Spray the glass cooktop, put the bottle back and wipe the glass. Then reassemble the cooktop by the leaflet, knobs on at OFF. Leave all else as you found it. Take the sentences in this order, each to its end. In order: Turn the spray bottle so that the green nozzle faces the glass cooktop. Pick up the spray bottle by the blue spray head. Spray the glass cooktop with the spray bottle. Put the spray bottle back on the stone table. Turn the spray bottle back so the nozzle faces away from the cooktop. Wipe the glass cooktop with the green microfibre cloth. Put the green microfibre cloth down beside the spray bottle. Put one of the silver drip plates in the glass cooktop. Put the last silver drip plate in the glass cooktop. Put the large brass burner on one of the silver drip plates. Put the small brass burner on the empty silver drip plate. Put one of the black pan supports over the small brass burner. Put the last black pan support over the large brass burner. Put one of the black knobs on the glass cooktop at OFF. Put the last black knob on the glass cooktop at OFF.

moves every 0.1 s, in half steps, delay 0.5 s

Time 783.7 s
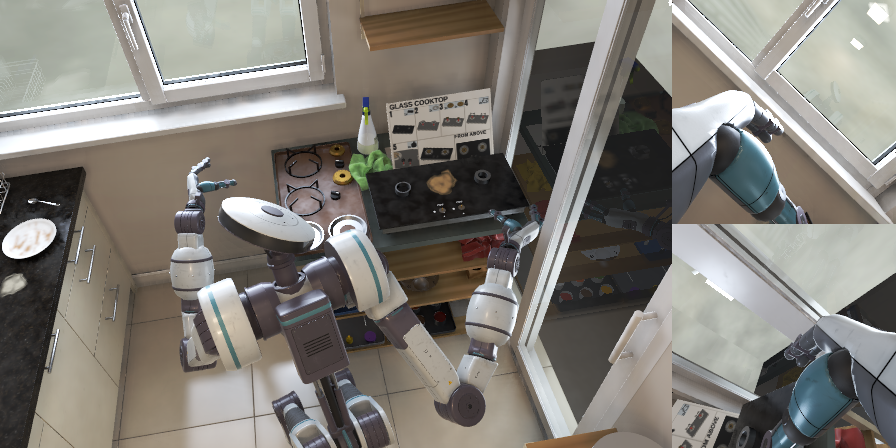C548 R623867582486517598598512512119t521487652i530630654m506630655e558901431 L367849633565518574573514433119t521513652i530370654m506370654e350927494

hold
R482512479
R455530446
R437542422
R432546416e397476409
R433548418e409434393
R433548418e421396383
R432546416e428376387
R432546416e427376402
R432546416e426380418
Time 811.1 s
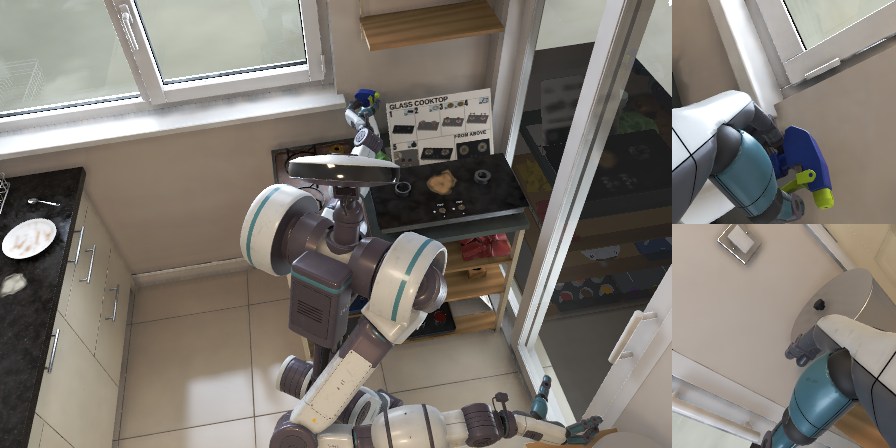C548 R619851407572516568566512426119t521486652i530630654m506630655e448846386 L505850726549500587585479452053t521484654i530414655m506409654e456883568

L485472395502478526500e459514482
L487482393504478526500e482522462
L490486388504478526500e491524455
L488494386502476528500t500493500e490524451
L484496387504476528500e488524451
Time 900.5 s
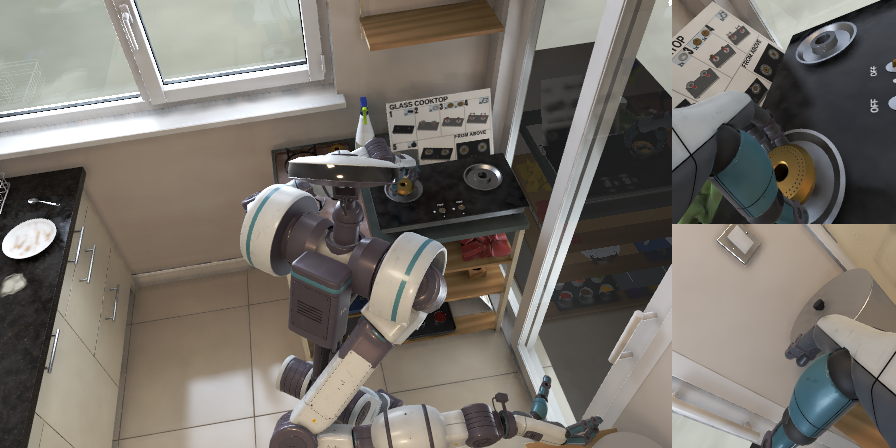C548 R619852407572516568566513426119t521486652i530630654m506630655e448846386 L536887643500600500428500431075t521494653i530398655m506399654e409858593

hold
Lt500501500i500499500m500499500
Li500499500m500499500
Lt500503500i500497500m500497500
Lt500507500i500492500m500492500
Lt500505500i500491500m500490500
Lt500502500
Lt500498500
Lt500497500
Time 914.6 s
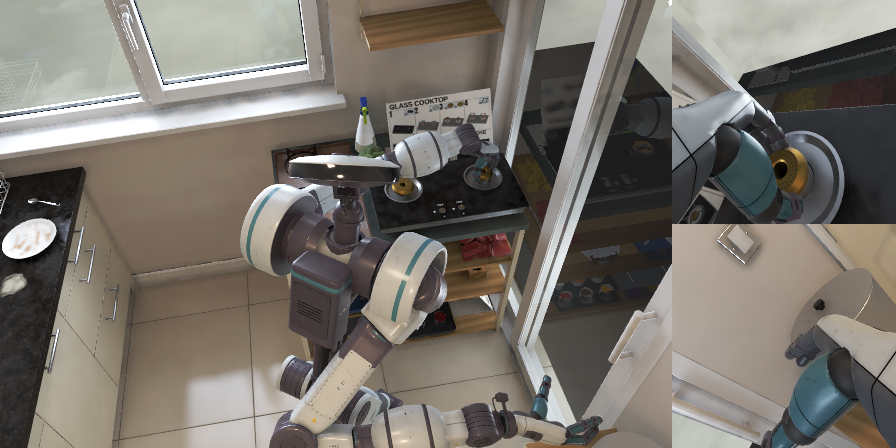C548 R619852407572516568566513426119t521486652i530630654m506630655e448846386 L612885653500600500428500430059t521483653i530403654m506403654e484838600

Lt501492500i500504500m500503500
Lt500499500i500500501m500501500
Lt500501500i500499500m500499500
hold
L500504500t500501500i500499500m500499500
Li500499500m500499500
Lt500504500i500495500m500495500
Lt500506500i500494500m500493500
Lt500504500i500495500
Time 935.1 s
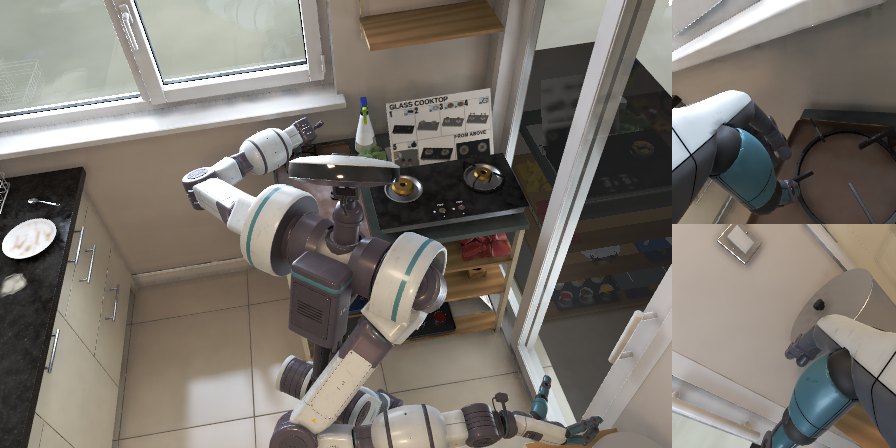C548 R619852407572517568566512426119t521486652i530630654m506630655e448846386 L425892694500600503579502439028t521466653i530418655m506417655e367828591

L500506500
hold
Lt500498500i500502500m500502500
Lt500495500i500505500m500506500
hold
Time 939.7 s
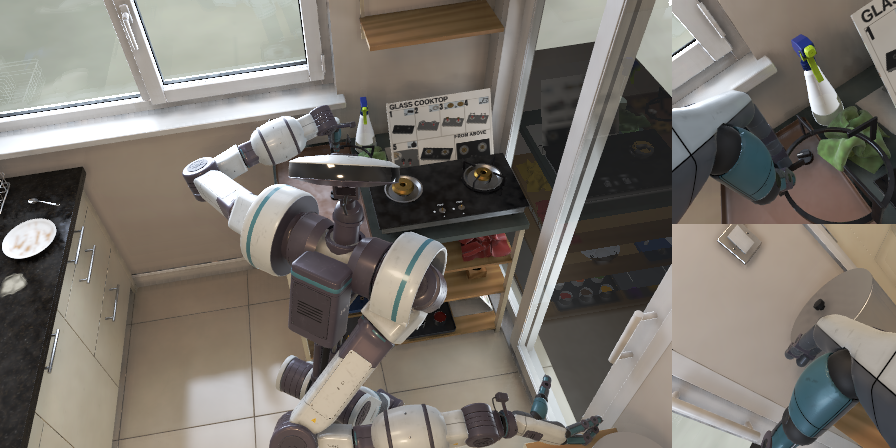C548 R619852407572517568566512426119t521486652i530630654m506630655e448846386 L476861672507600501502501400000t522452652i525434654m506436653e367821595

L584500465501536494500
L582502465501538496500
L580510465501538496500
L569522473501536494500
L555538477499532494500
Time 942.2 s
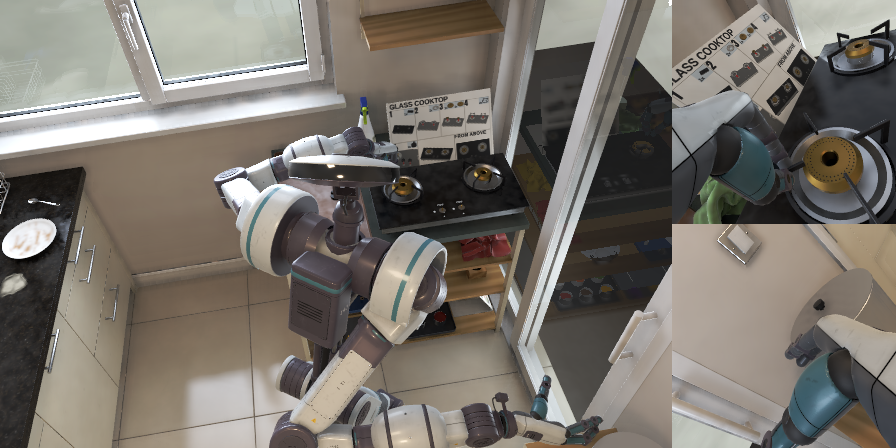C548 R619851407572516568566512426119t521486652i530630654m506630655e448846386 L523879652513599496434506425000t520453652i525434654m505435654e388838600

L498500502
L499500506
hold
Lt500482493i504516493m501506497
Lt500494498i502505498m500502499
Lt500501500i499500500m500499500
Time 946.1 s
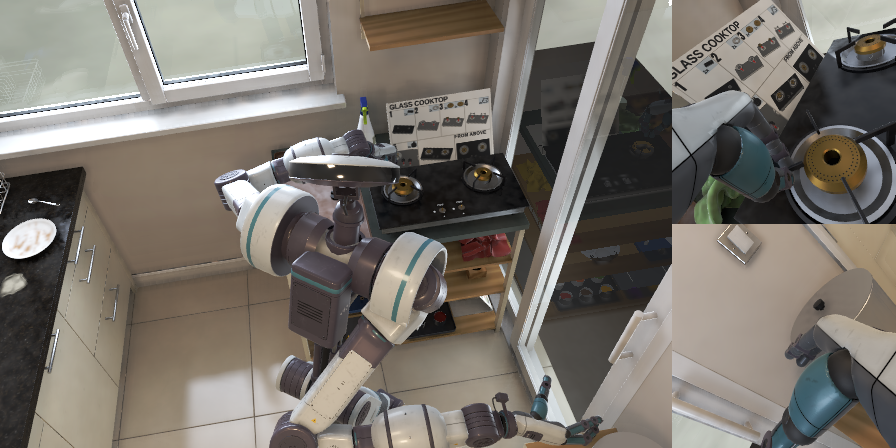C548 R619852407572516568566513426119t521486652i530630654m506630655e448846386 L522880653514599497439506421000t520451652i527433654m506432654e388839599

Li499499500
Li499499500m500499500
Lt500500499m500499500
Lt500502500i499497500m500497500
Lt501507500i500491499m500494500
Lt501508500i502491499m500494500
Lt501505500i503494500
hold
Li502500501
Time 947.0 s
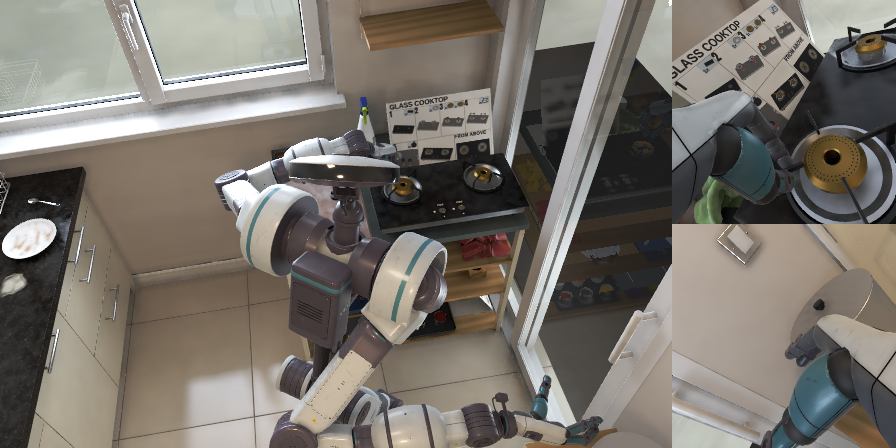C548 R619852407572516568566513426119t521486652i530630654m506630655e448846386 L522880653514599497439506421003t520454653i526431655m506430654e389839599

hold
hold
L494470501504504501500t500504501i500496500m500495501
L486442500508510501500t500508501i500493500m500492501
L472446500512518502500t501510500i500490500m500489500
L461476498517526503500t501511500i500489500m500489500
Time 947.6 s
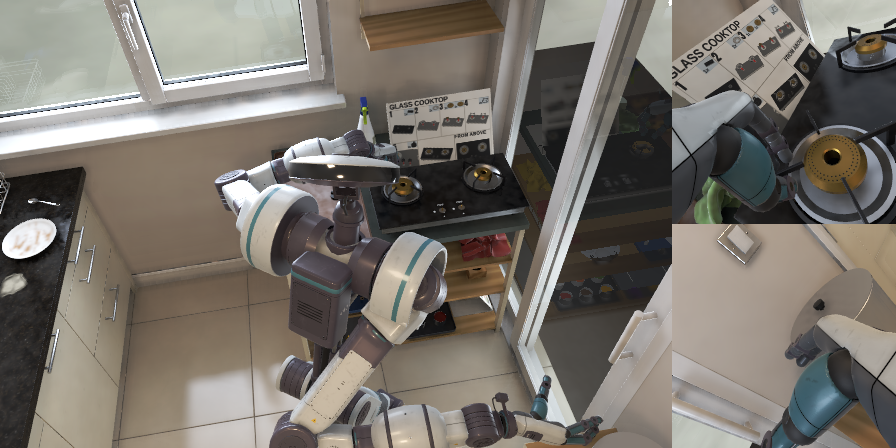C548 R619852407572516568566513426119t521486652i530630654m506630655e448846386 L522880653514599497439506421018t521461653i530422655m506423654e389839599

L456488501521530505500t500509500i500491500m500491500
L454490501521532505500i500495500m500495500
L454490501521532505500
L454490501519530503500
L452492502519530505500
L452494502517532505500
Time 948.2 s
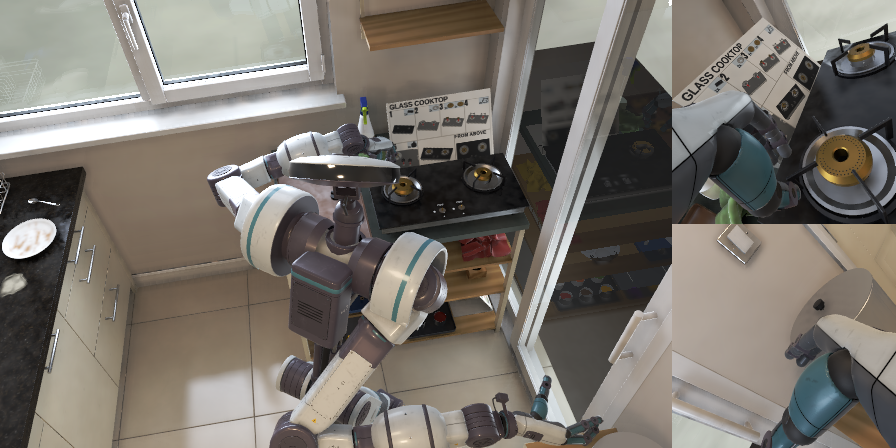C548 R619852407572516568566513426119t521486652i530630654m506630655e448846386 L517871653512599505429512430040t522472653i530412655m506411655e382833599

L450496502513534508500
L450496504511534508500
L450500506510534511500
L450504504508534511500
L454508503506534511500
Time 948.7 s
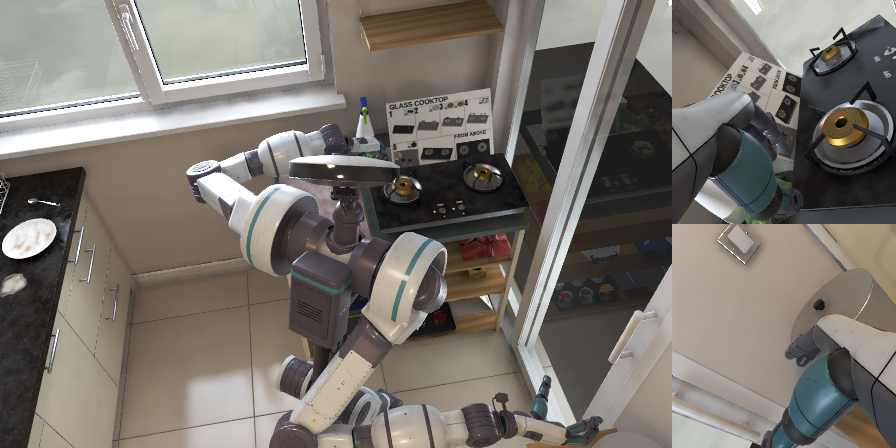C548 R619852407572516568567513426119t521486652i530630654m506630655e448846386 L504869654511597522411519459050t521477654i530407655m506406655e365820593

L458514505504534512500
L466522503500536512500e498488502
L470528505498536512500
L474532504498536512500
L476538502496536513500
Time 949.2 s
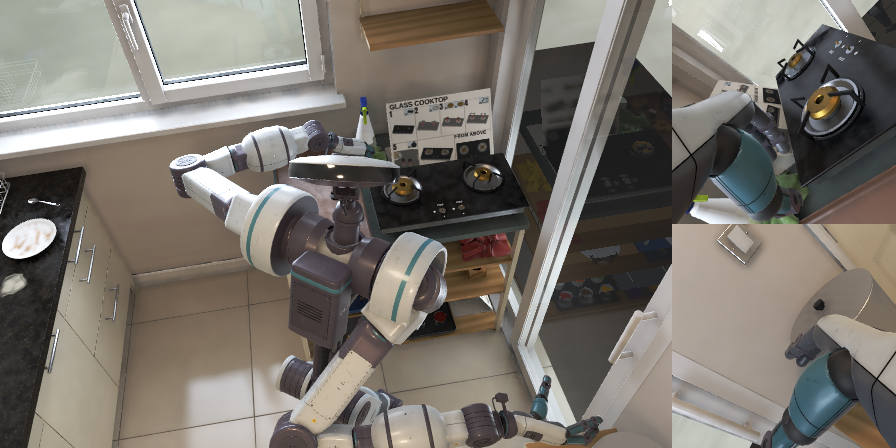C548 R619852407572516568566513426119t521486652i530630654m506630655e448846386 L492868655510595529402515487050t521477654i530407655m506406655e358812590

L478536503496536513500
L478536503496536513500
L478536503496536513500
L480536503496536513500
L478536503498536512500
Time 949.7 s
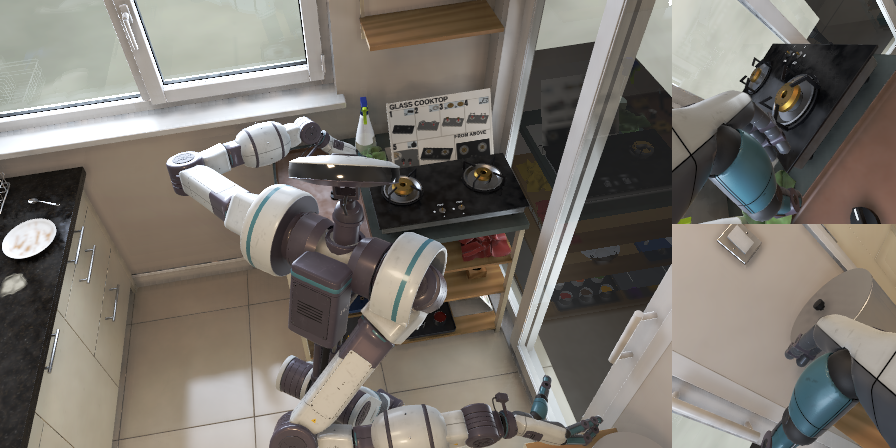C548 R619852407572517568566513426119t521486652i530630654m506630655e448846386 L482875656510596527403503523050t521477654i530407655m506406655e358811591

L478538503498534512500
L478538503498534514500
L480536501496532513500
L488522502497522509500
L496508501
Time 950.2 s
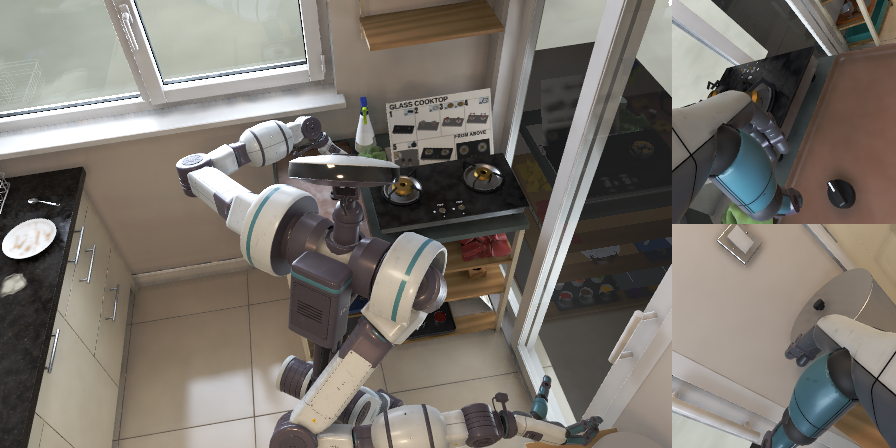C548 R619852407572516568566513426119t521486652i530630654m506630655e448846386 L476885656508597522415495553050t521477654i530407655m506406655e365816595

hold
hold
L494518501488490504500
L490534502477482506500e517512507
L488544502475480506500
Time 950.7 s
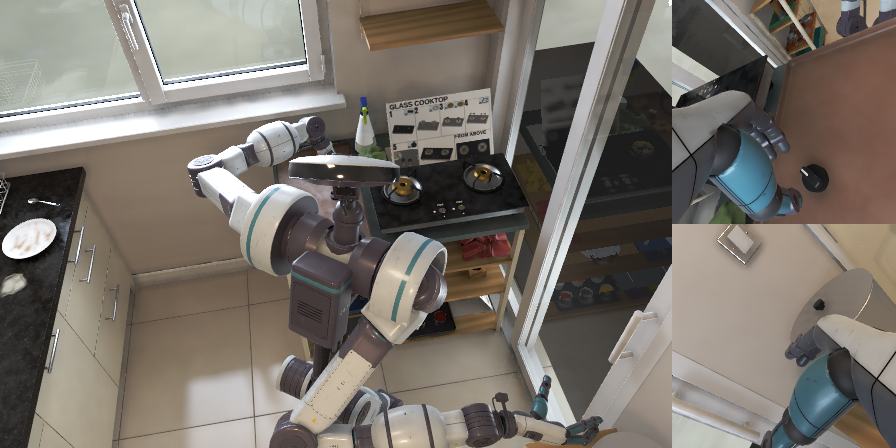C548 R619852407572517568566512426119t521486652i530630654m506630655e448846386 L471893657506598519432490573050t521477654i530407655m506406655e371820598

L490538504478482503500
L492536499486488502500
L498532498
L500530498
L500530500500500500500
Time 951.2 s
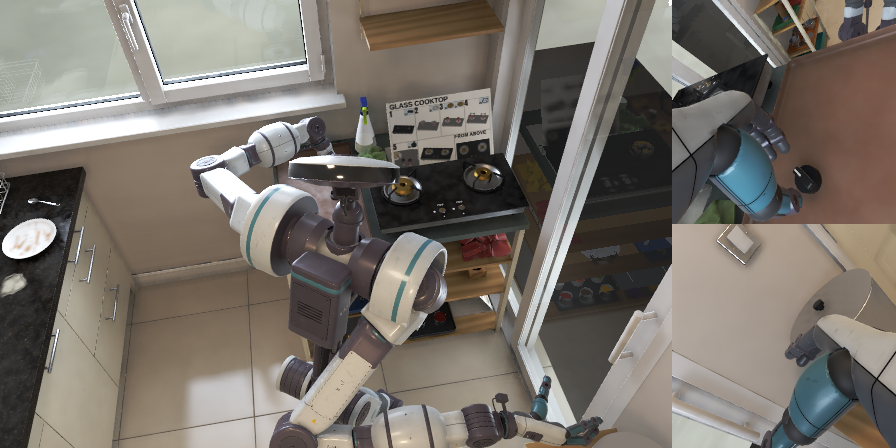C548 R619852407572517568566513426119t521486652i530630654m506630655e448846386 L470896656502599511428494569050t521477654i530407655m506406655e373822598

L500520500
hold
hold
Lt500496500i500502500m500502500
Lt500492500i500506500m500506500
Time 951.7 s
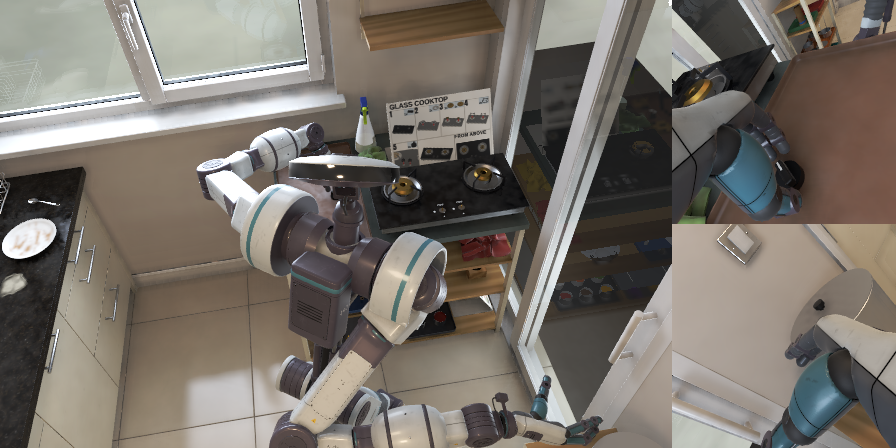C548 R619852407572516568566513426119t521486652i530630654m506630655e448846386 L469906656500600500422500563050t521477654i530407655m506406655e376827599

Lt500489500i500509500m500509500
Lt500487500i500511500m500510500
L500502500t500494500i500506500m500506500
L500484500t500499500i500501500m500506500
L500462500t501490497i500506498m500503498
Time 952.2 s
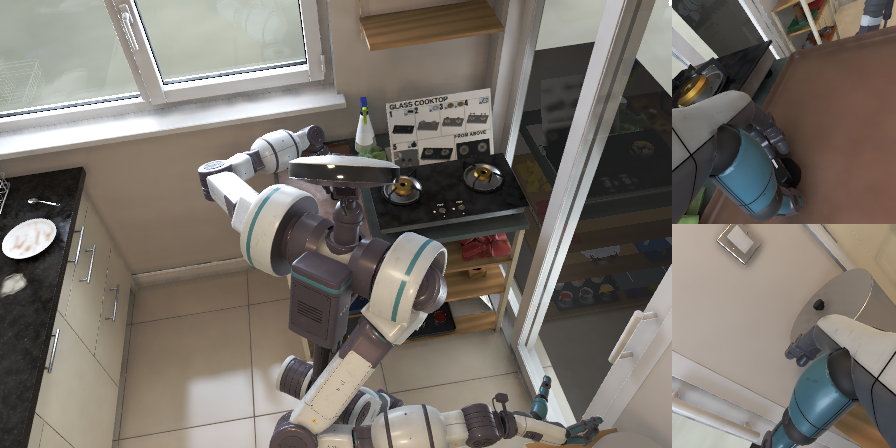C548 R619852407572516568566513426119t521486652i530630654m506630655e448846386 L469907656500600500422500563049t521477654i530408655m506408655e377827599

L500446500t502480495i500512497m500505498
L500448498t502473492i499516495m501506497e490474504
L500468500t502475493m501507497
L500486502i499517495m501508497
hold
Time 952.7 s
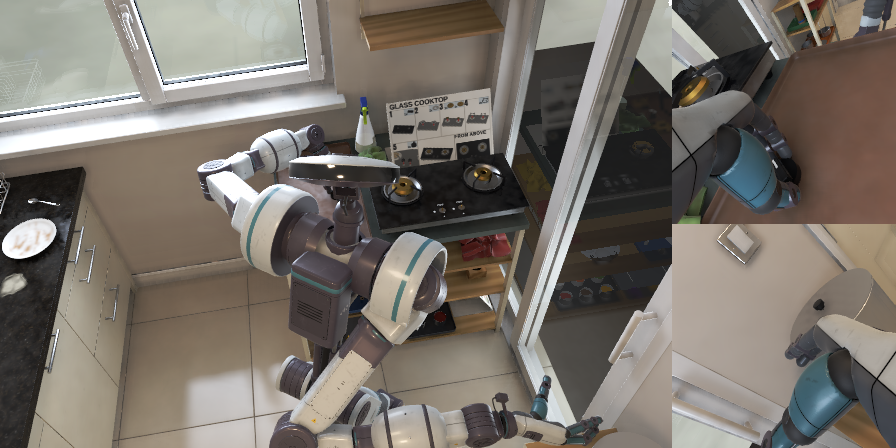C548 R619852407572517568566512426119t521486652i530630654m506630655e448846386 L469903656500600500422500563032t521470654i530417655m506418655e376825599

hold
L525474492500484500500
L552448484500468500500
L564434480500462500500
L564436480500460500500
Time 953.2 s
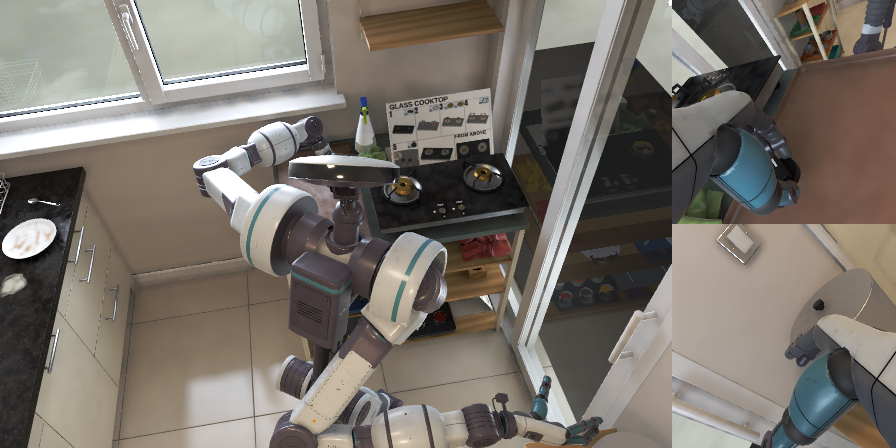C548 R619852407572517568566513426119t521486652i530630654m506630655e448846386 L469896656500600500422500563030t521468653i530417655m506418654e374822599

L564436480500460500500
L562438482500460498500
L564442480500460498500
L567448477502462498500e501482508
L571456477502462498500
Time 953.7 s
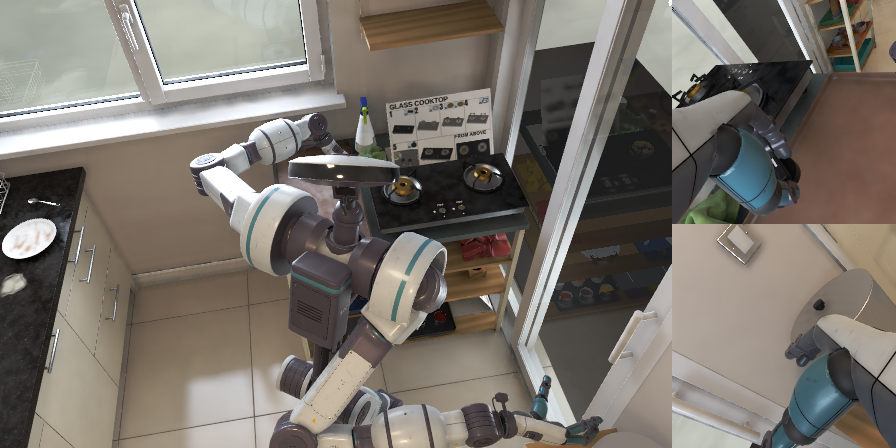C548 R619852407572516568566513426119t521486652i530630654m506630655e448846386 L480885652499600500409499541030t521468653i530417655m506418654e372819599

L573468476500460498500
L579480475500460498500
L583488475502462500500
L587494474502462500500
L587500472502460500500
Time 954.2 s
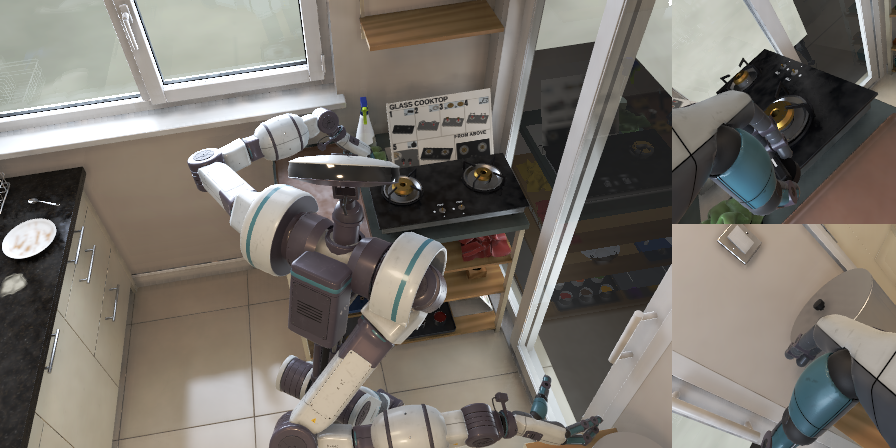C548 R619852407572516568566512426119t521486652i530630654m506630655e448846386 L497870647499600500400499507030t521468653i530417655m506418654e372815601

L587502472502460500500
L589500472502462500500
L589500472502462500500e583532523
L589500472502460500500e590530520
L587500472502460500500
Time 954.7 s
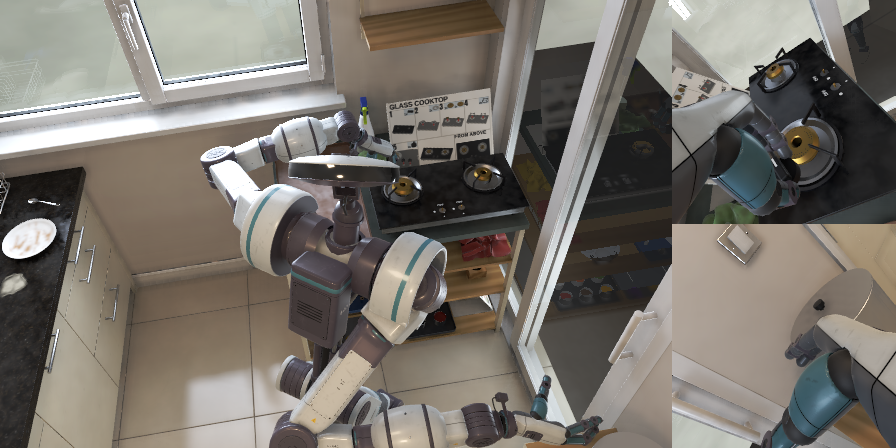C548 R619852407572516568566512426119t521486652i530630654m506630655e448846386 L519867640499600499404499471030t521468653i530417655m506418654e384820606

L587500472502460500500
L585506472502462502500
L585508472502462502500
L579514473502460502500e611530501
L575522476502460502500e609528495
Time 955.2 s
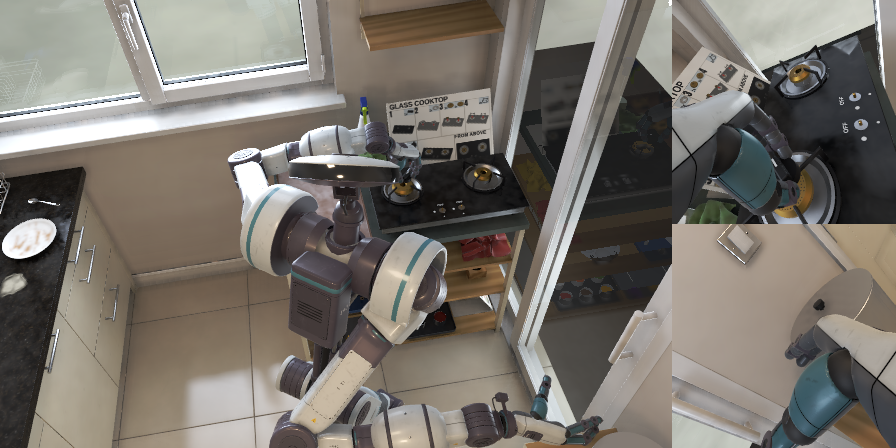C548 R619851407572516568566512426119t521486652i530630654m506630655e448846386 L542867633500600499420500440030t521468653i530417655m506418654e406828611

L570528479502460502500e603528488
L566532480502462502500
L561540478502462502500
L561542478502460502500
L561542478502460502500
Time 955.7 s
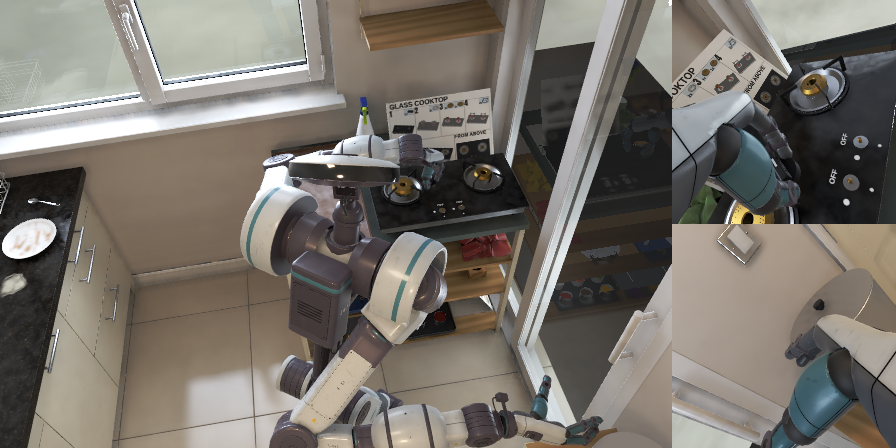C548 R619852407572517567566512426119t521486652i530630654m506630655e448846386 L561869627500600499443499418030t521468653i530417655m506418654e428835612

L556538481502464502500e592518467
L534526486502478502500
L514510496502492502500
hold
hold
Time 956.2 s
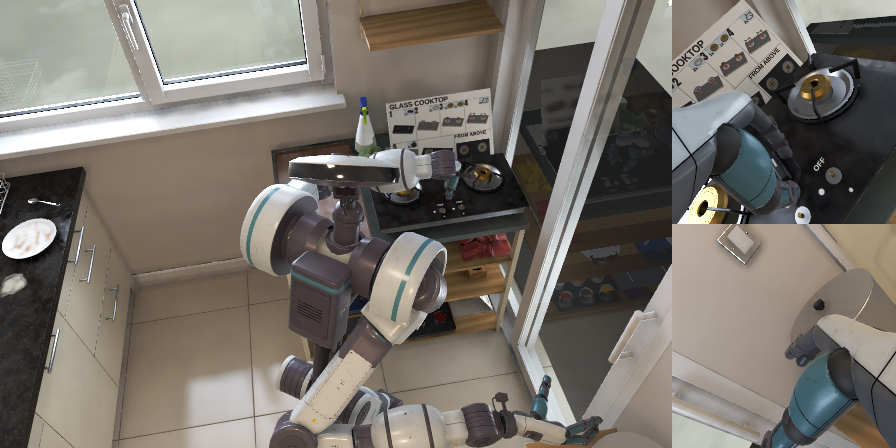C548 R619852407572517567566512426119t521486652i530630654m506630655e448846386 L577878622501600499476499403030t521468653i530417655m506418654e454843607

hold
hold
hold
L500502500
hold
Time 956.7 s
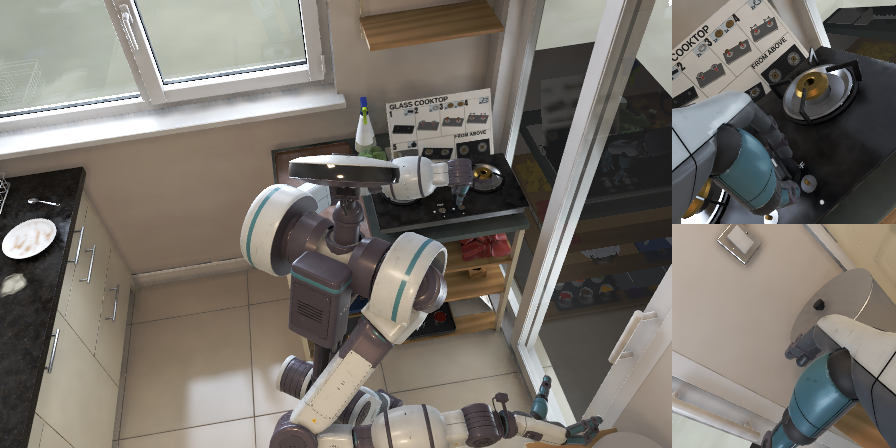C548 R619851407572516568566512426119t521486652i530630654m506630655e448846386 L584882620500600500489500401030t521468653i530417655m506418654e467846602

hold
hold
L515510490500498500500
L523518480
L519520481
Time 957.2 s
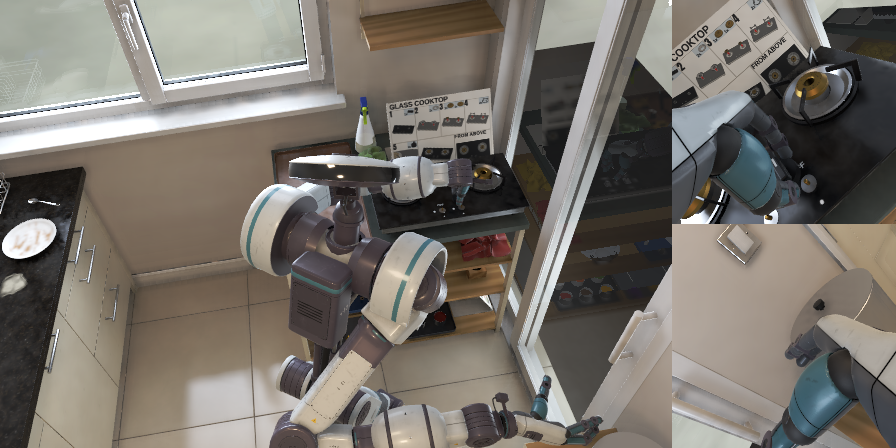C548 R619852407572516568566513426119t521486652i530630654m506630655e448846386 L584883620500600500489500401030t521468653i530417655m506418654e466846602

L509516493
L500518500
L498518500
L498514502
hold
hold
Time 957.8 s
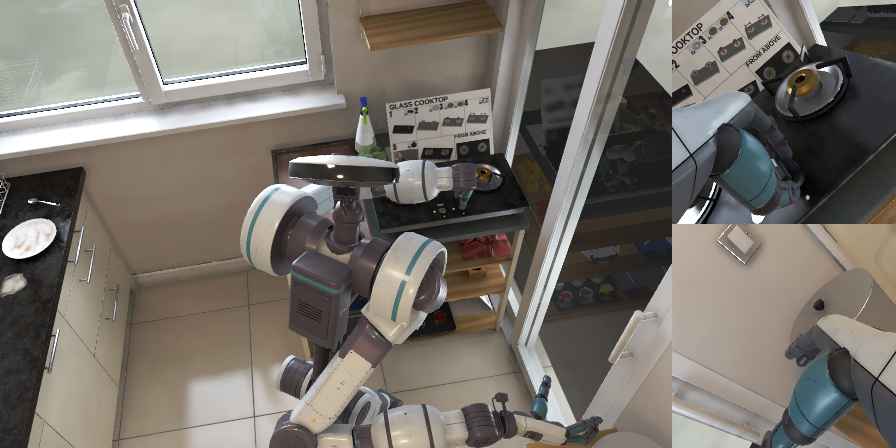C548 R620852407572517568566513426119t521486652i530630654m506630655e448846386 L587886617500600500490500401030t521468653i530417655m506418654e470848600

L498512502
hold
L498504502
L498512502
L498516502
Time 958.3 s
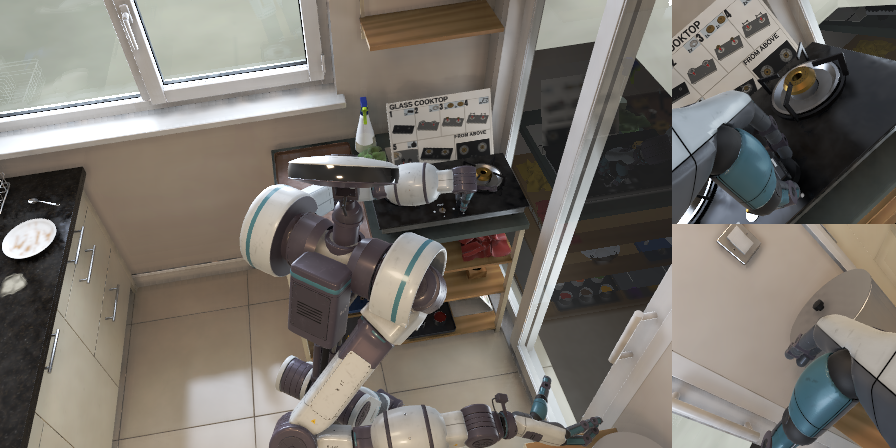C548 R619852406572516568566513426119t521486652i530630654m506630655e448846386 L587887617500600500490500401030t521468653i530418654m506418654e470849599

L498518502
hold
L499516504
hold
hold
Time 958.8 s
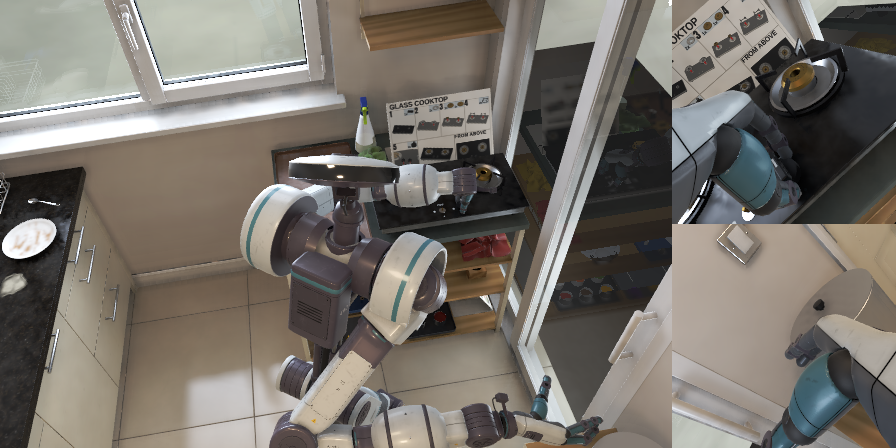C548 R619852407572516568566513426119t521486652i530630654m506630655e448846386 L587890617500600500490500401030t522468653i530418654m506418654e470850598

L498506502e499496504
L498498502
L499498504
hold
L498498502
hold
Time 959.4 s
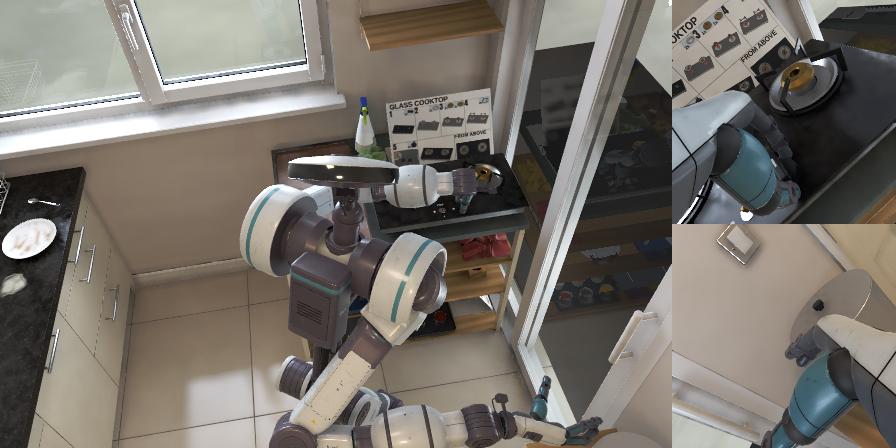C548 R619852406572516568566513426119t521486652i530630654m506630655e448846386 L587890617500600500490500401030t522468653i530418654m506418654e470849599

hold
L498502502
L498504502t500481495i500512497m500505498
Lt500494499i500504499m500502500
Lt500501500i499500500m500499500
Li500499500
Li500499500m500499500
Lt500500499i500499500m500499500
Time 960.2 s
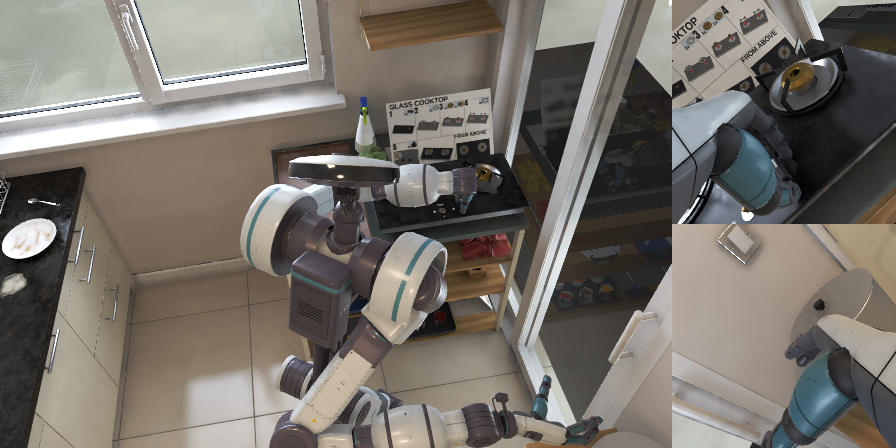C548 R619851407572516568566513426119t521486652i530630654m506630655e448846386 L587889617500600500490500401030t522468653i530418654m506418654e470849599

Lt500502500i500497500m500497500
Lt500506500i500493500m500493500
Li500492500
hold
Lt500501500
Lt500499500i499499500
Lt500498500i500501500
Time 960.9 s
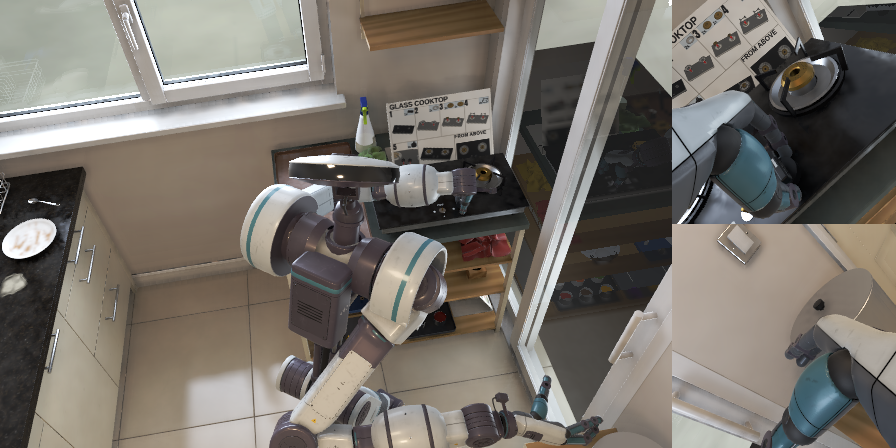C548 R619852407572516568566513426119t521486652i530630654m506630655e448846386 L587890617500600500490500401037t522472653i530415655m506415654e469849599

hold
Li500502500
L498496502t500501500i500499500m500497500
L489466508502500498500t500502500i500498500
L475436518507500495500
L449432534514502488500e434478533
L427450550518502483500e402484534
L414460558520502483500e385490528
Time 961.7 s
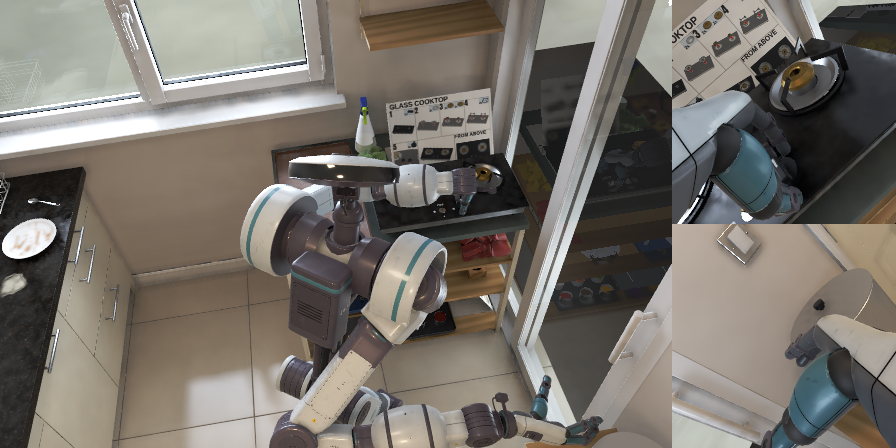C548 R619852407572516568566513426119t521486652i530630654m506630655e448846386 L587890617500600500490500401046t522475653i530409655m506409654e469849599

L412462558520502483500e384490522
L414466560518502485500e385486516
L416472560514502488500e388484512
L414480560513502492500e394480507
L413488562510502496500e399478504
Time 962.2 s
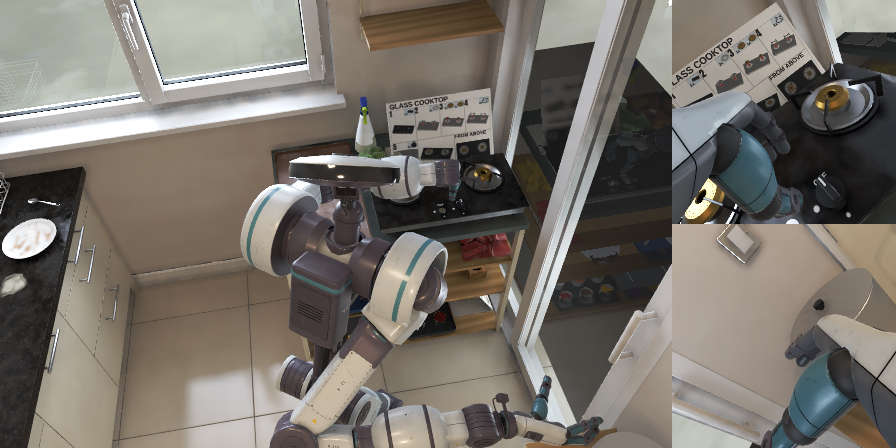C548 R619852407572516568567513426119t521486652i530630654m506630655e448846386 L575876626509599511490512401049t522477653i530407655m506407654e457846605

L413490566508500499500e407474501
L415496566505500503500e413472498
L413500564505500505500e416470495
L413500564505500505500e418468495
L413502564503500506500e420468492
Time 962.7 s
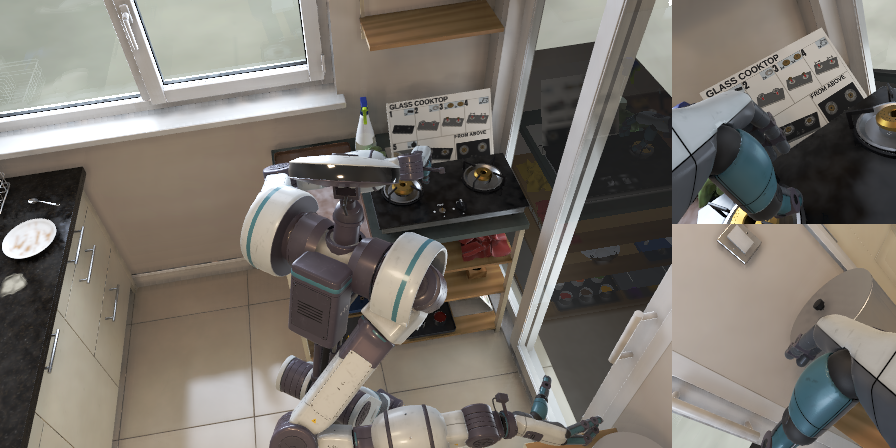C548 R619852407572516568567513426119t521486652i530630654m506630655e448846386 L553869642520595525490527404049t522477653i530407655m506407654e427842609

L413500566503500504500e423466490
L413498566503502504500e427466487
L413500564503502506500e431466485
L413500564503500506500e437466484
L415502564503500506500e443468483
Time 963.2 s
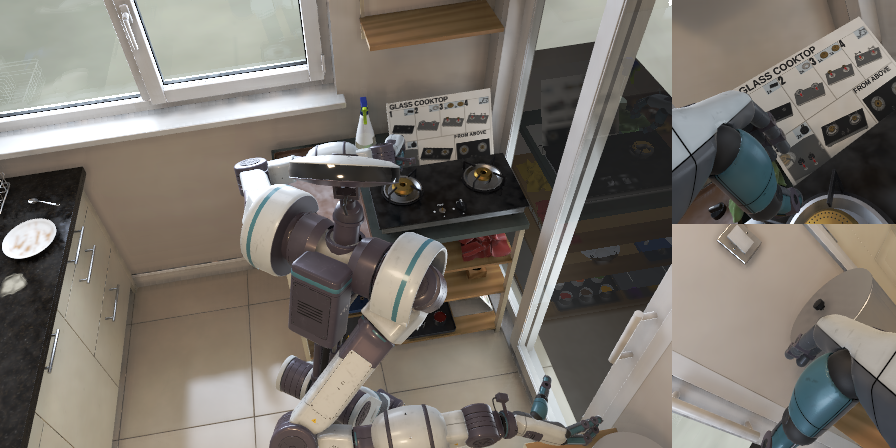C548 R619852407572517568567513426119t521486652i530630654m506630655e448846386 L531868659517594529488532406049t522477653i530407655m506407654e404834608

L421514561e449474484
L424518559501500504500e455476485
L429530554499500504500e463482486
L435536551497502505500
L440548546495502505500
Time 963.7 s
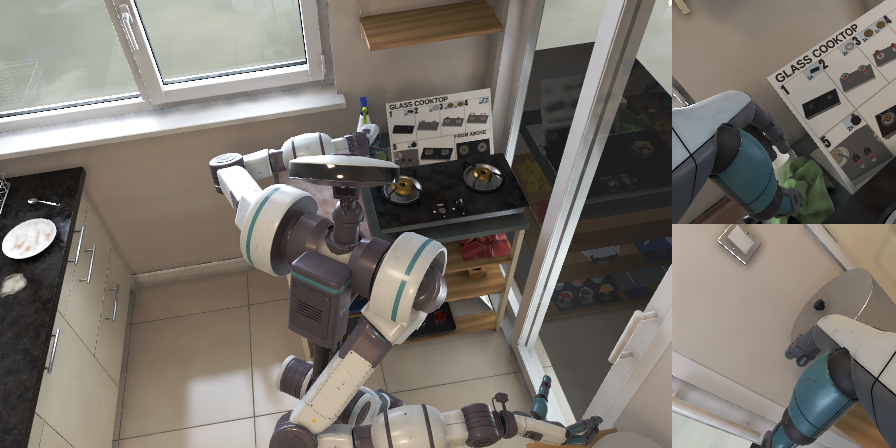C548 R619851407572516568567513426119t521486652i530630654m506630655e448846386 L508867676513594531486533407049t522477653i530407655m506407654e386825605

L444552543493500505500
L446558541493500505500
L448558541493500505500
L448558541493500505500e498498498
L451554538493502505500
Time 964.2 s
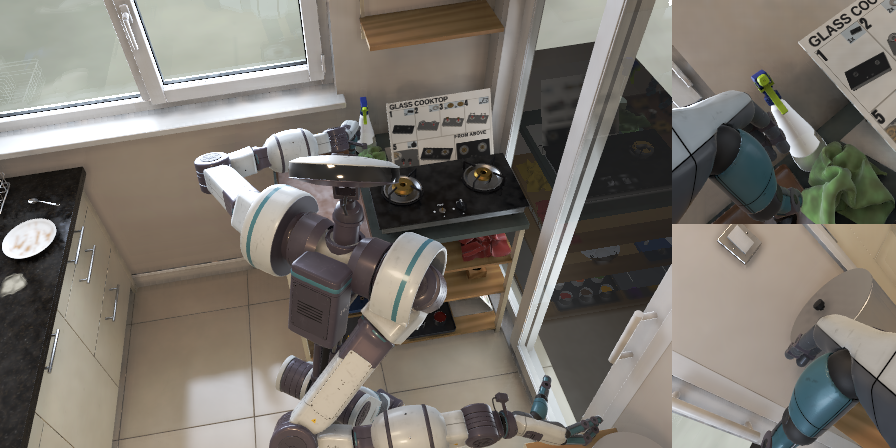C548 R619852407572516568566513426119t521486652i530630654m506630655e448846386 L487876692509595529483530406049t522477653i530407655m506407654e374820600

L468532525
hold
L500498500
hold
hold
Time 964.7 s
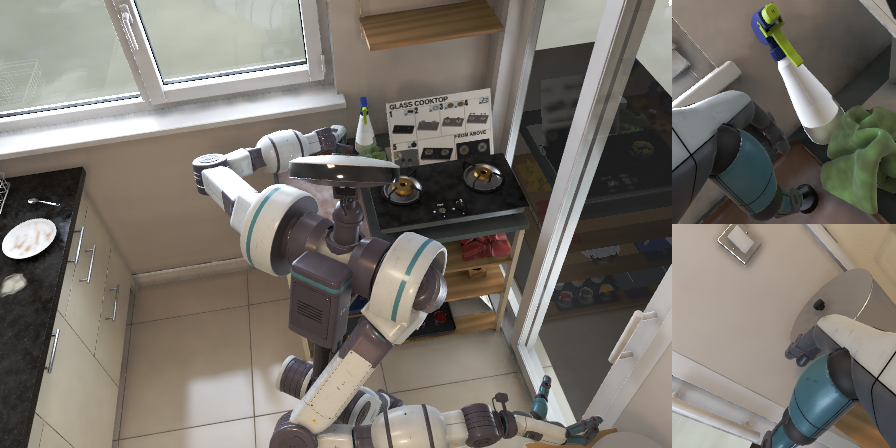C548 R619851407572516568566512426119t521486652i530630654m506630655e448846386 L473891702504597522481523404049t522477653i530407655m506407654e373820599

hold
L504518501486500502500
L510534500472502504500
L514540502468502505500
L512538502474502504500
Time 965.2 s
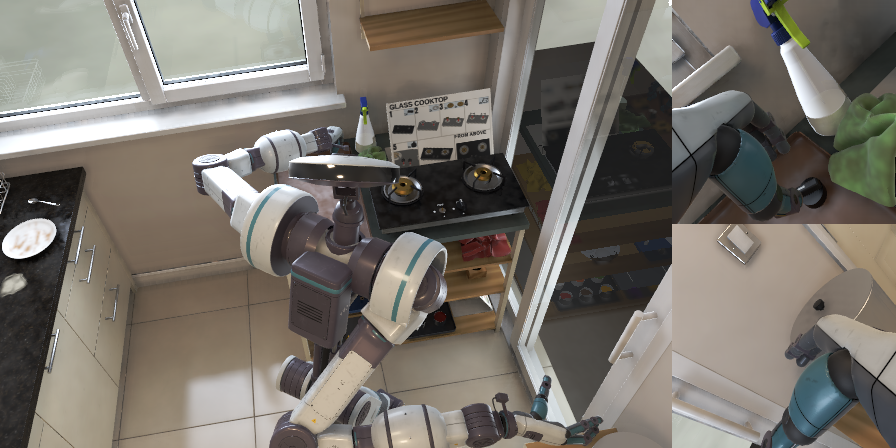C548 R619852407572516568566513426119t521486652i530630654m506630655e448846386 L472893703504597522481522404049t522477653i530407655m506407654e373820599

L508534501485502504500
L502530498
L498528498
L498526500
L500518500
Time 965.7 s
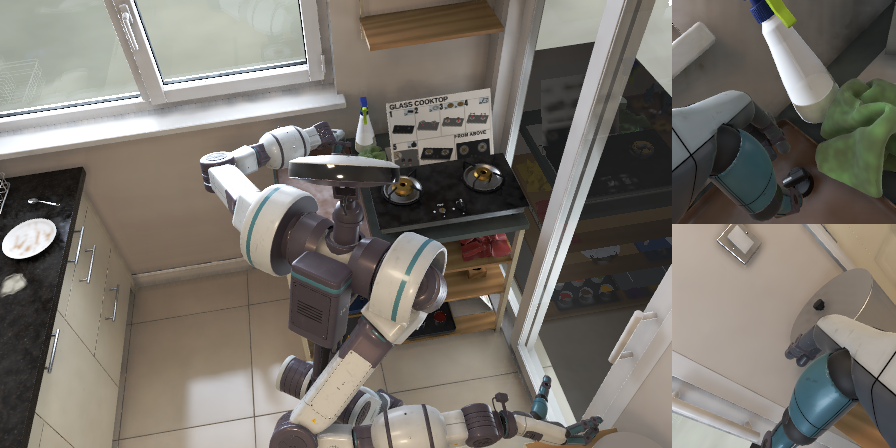C548 R619852407572517568566513426119t521486652i530630654m506630655e448846386 L474900703501600505480505402049t522477653i530407655m506407654e379821602

L502506500
hold
Lt500497500i500501500m500502500
Lt500494500i500505500m500505500
Lt500490500i500508500m500508500
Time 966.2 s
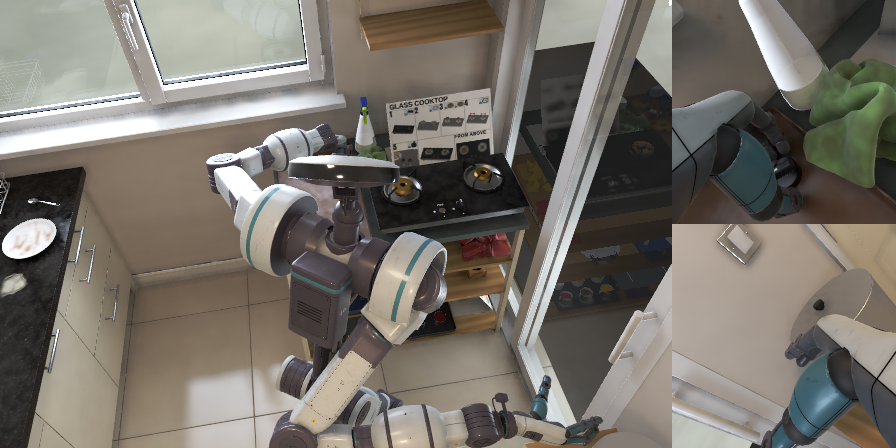C548 R619852407572516568566513426119t521486652i530630654m506630655e448846386 L474907703500600500479500402049t521477653i530407654m506407654e383824604

Lt500488500i500511500m500510500
L500502500t500493500m500506500
L500484502t501492498i500504499m500501499e494486503
L500464502t502483495i500508497m500503498
L500446502t502477493i500512496m500506497
L500448498t501485496i500509497m500505498
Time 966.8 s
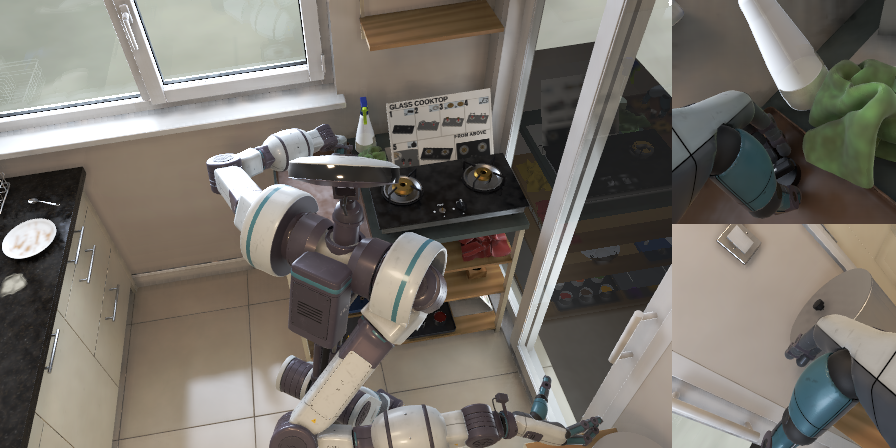C548 R619852407572516568566513426119t521486652i530630654m506630655e448846386 L474907703500600500479500402035t521470654i530415655m506415654e383824604

L500464498t501488497i499509498
L500488500
hold
hold
L525470478500510500500
